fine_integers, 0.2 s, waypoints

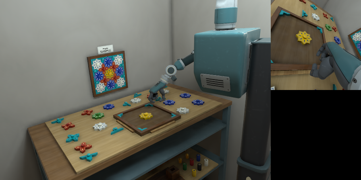R 514 -165 66, -3 3 -100, 58 82 0, 16, tips 17 25 106, 17 69 108, 6 43 74, -10 40 65, -22 40 57. Base. Camera -249 774 580, 67 -66 -33, -72 -69 -8
51386,-16455,6550,-9400,-29563,-268,1609,1661,2518,10613,1690,6924,10802,616,4330,7384,-987,4023,6470,-2177,3956,5721,0,0,0

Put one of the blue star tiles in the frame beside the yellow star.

51647,-21360,6479,-11594,-28859,-179,1591,1654,2513,10612,1657,6923,10792,618,4403,7337,-989,4012,6569,-2177,3956,5921,4,3,1
